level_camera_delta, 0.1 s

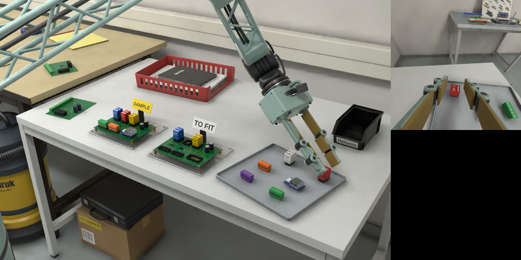R 341 686 1056, 48 64 -60, -78 0 -62, 49. Camera 753, -1 48 88, 100 3 0

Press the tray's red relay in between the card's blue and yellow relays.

R500516500500500500500
